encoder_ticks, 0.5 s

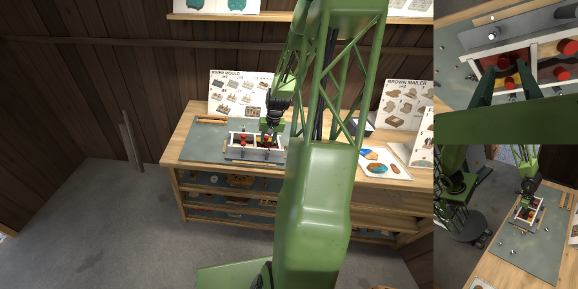R joints 16 28 126 0 26 -2, 648 -172 937, 0 0 -100, 26 97 0, 43. Torso joints 606. Base. Camera 23 181 1534, 73 -11 -67, -15 -99 0
2234,2371,3476,2050,2346,2031,43,606,0,0,2048

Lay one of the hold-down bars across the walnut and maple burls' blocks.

2147,2390,3356,2048,2446,1829,48,606,0,0,2048
